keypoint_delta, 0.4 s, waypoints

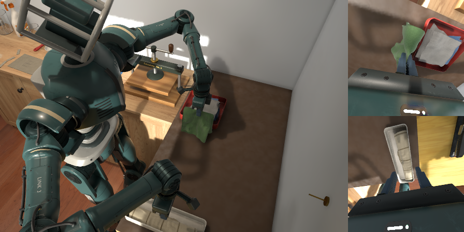R -17 797 328, 0 100 1, -32 1 -95, 50. L 118 870 792, 1 100 0, 29 -1 96, 4. Base. Camera 1017, 0 75 66, 100 -1 0

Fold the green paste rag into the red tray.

R500500500 L516510550494501485491496476 B500500500
